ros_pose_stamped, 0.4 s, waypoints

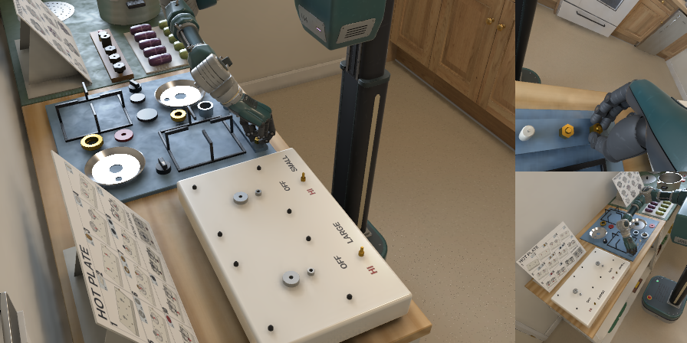R 328 138 899, -1 0 -100, -84 54 1, 9, tips 16 34 124, 24 59 125, 6 58 125, -10 40 64, -21 39 57. Base. Camera 814 1190 1767, -32 -69 -65, -90 43 -2
pose: {position: {x: 0.3282, y: 0.1377, z: 0.8988}, orientation: {x: 0.478, y: -0.878, z: -0.001, w: 0.006}}
gripper: {position: 0.0090}
thumb: {thumb_x: 0.0156, thumb_y: 0.0344, thumb_z: 0.1236}
index: {index_x: 0.0235, index_y: 0.0586, index_z: 0.1246}
middle: {middle_x: 0.0061, middle_y: 0.0582, middle_z: 0.1247}
ring: {ring_x: -0.0099, ring_y: 0.0400, ring_z: 0.0638}
little: {little_x: -0.0211, little_y: 0.0394, little_z: 0.0574}
base: {forward: 0.0000, left: 0.0000, turn_left: 0.000}

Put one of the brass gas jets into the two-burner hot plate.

pose: {position: {x: 0.3285, y: 0.1376, z: 0.9047}, orientation: {x: 0.478, y: -0.878, z: -0.001, w: 0.006}}
gripper: {position: 0.0000}
thumb: {thumb_x: 0.0155, thumb_y: 0.0402, thumb_z: 0.1217}
index: {index_x: 0.0236, index_y: 0.0566, index_z: 0.1241}
middle: {middle_x: 0.0061, middle_y: 0.0544, middle_z: 0.1238}
ring: {ring_x: -0.0099, ring_y: 0.0400, ring_z: 0.0592}
little: {little_x: -0.0210, little_y: 0.0396, little_z: 0.0547}
base: {forward: -0.0002, left: -0.0001, turn_left: 0.000}
